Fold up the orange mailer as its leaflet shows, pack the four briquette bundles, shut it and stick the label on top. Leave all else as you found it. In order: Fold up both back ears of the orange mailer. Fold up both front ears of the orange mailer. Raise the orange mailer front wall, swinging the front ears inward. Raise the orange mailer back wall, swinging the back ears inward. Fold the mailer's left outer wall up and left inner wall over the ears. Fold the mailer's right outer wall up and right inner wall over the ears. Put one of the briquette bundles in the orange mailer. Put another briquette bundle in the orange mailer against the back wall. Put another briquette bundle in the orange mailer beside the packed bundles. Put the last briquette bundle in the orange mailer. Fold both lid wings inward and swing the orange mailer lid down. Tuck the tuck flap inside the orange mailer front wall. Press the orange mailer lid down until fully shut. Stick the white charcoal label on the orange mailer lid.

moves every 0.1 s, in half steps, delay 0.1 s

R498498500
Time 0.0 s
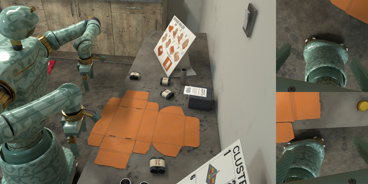C535 R443661392500600500497500400110e393601340 L432664498501600500498500400110e431608570

R498494500 L498494500e496484500
R498480500e498498498 L496480500e486456499
R496464502500500498500e496490498 L496464500500500498500e478430498
R496450500e494478499 L496450500e472418498
R498442500e496468504 L498442502e470416497
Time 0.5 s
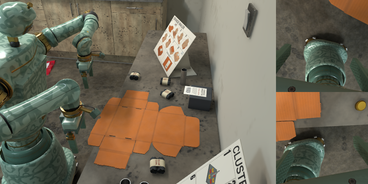C535 R442656392501600500496500400110e392600340 L432659498501600500498500400110e429600570

R500444502e497464506 L500444502e474424498
R498454502e497464506 L498454500e478438498
R500458500e496462506 L500456500e480444496
R500462500e496466504 L500462500e482450496
R500468500e496472504 L500468500e486458497
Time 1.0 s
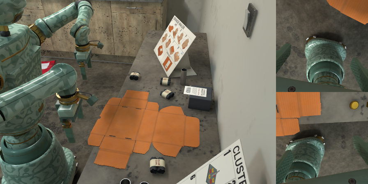C535 R443643391501600500496500400110e391591341 L432646498501600499498500400110e422581569

R500470500e496474504 L500470500e488460497
R500464500e498468504 L498464500e484452495
R500466500e498470504 L500466500e484450495
R500478500e500478504 L500478502e489460493
R502494500500500502500e502492502 L502494500500500502500e496480496
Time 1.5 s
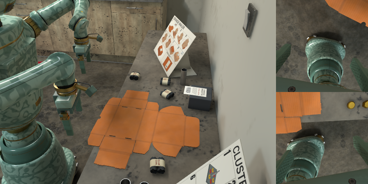C535 R443634391500600500496500400110e390582342 L432637498501600500498500400110e418567567

Le500494496
L500500500
hold
hold
hold
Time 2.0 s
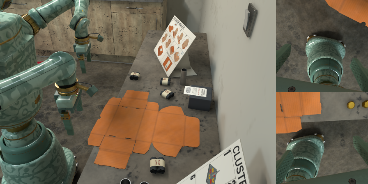C535 R443635391499600500496500400110e391582342 L432638498500600499498499400110e418567567

B503501498
B508501494
B512502491
B516502489
B519503486
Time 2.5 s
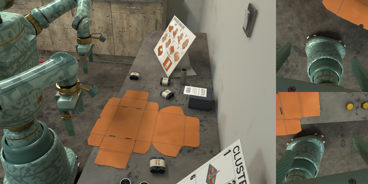C535 R445635390500600500495500400110e391582342 L436637496501600499496500400110e422567566

R498498502 B522503484
B524503483
B525503483
B524504482
B523504483
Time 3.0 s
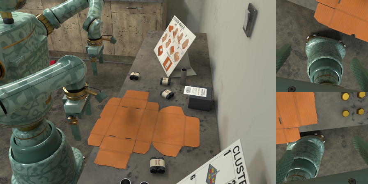C535 R452634385500600500489500401110e396582340 L450637491500600499490500400110e439567562

B522503484
B519503486
B516502489
B512502492
B507501495
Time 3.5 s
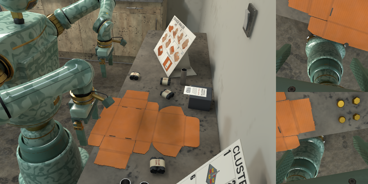C535 R458634380499600500484500401110e399582338 L461637487500600499485500401110e454567558

hold
hold
hold
hold
hold
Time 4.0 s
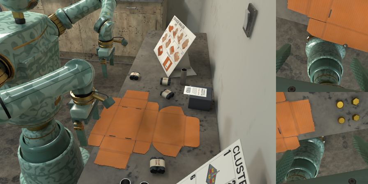C535 R458634379500600500483500401110e400582337 L462637486500600499485499401110e457567557

hold
R499500506502502500500
R503502512506504501500
R508506521510508499500
R510508529514512499500e508502503
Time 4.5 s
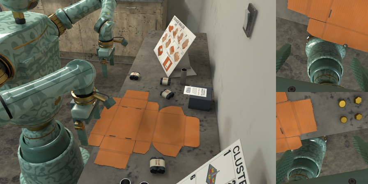C535 R459635382500600504480504402110e401583338 L462637486500600499485499401110e457567557

R511510539518516500500e512504505
R516510550522520502500e516508505
R519510558528524502500e516510505
R520508566534530505500e516514505
R522504576540536507500e516516505
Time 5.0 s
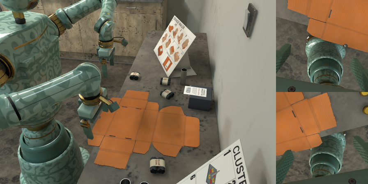C535 R463638393500598522464521409110e404584339 L462637486500600499485499401110e457567557

R527502585543542512500e521520508
R532496591547548516500e521524508
R536490595552554523500e523528510
R542482596558558529500e521528510
R550472595563564535500e523532512
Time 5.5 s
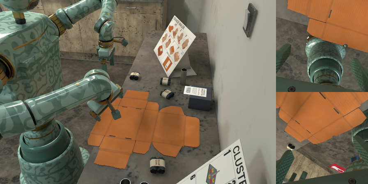C535 R471637416504581559427542446110e410589341 L462637486500600499485500401110e457567557

R559466587567570544500e521536512
R570462578570574554500e523540514
R581462563575576565500e523544516
R590466546578578571500e521548518
R602474525582580579500e518550520
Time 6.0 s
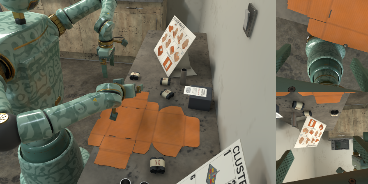C535 R489629436525541588403507524110e416598345 L462637486500600499485500401110e457567557

R608490503585582586500
R610510481589582592500
R601522468590580596500
R573516472588570594500
R544504484585558590500
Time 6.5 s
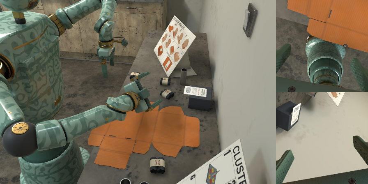C535 R517630433569513571477410538110e422611352 L462637486500600499485500401110e457567557

R521502494579550585500
R506514497573546585500
R494532497567546586500
R482544496563548588500e512474505
R473556492555552587500e513474507
